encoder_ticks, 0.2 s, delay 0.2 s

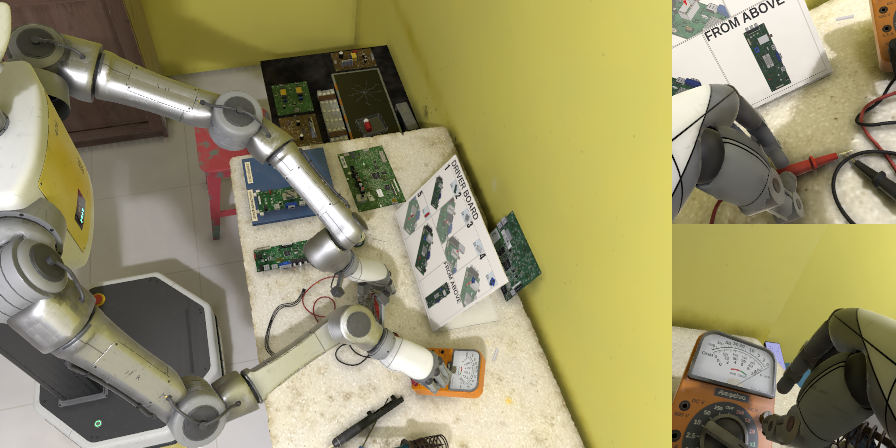R joints 26 29 -29 77 -24 -65 89, 759 -404 98, 42 -19 -89, 62 -65 43, 12, tips 15 30 135, 16 71 135, 7 47 80, -11 43 71. L joints 75 1 -93 41 -131 41 -93, 695 -174 12, 2 -21 -98, -100 -2 -1, 0, tips 18 -43 122, 19 -63 123, 7 -48 68, -11 -46 60. Torso joints 663. Base. Camera 437 -728 1279, 14 53 -84, 97 -22 3
2345,2383,1722,2928,1780,1313,3057,12,15,30,135,16,71,135,7,47,80,-11,43,71,2903,2055,987,2516,558,2517,985,0,18,-43,122,19,-63,123,7,-48,68,-11,-46,60,663,0,0,2048

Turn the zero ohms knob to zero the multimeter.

2362,2343,1741,2861,1752,1284,3122,12,15,30,135,16,71,136,7,47,81,-11,43,72,2903,2054,987,2516,558,2517,985,0,19,-54,118,21,-54,118,7,-48,68,-11,-46,60,663,0,0,2048
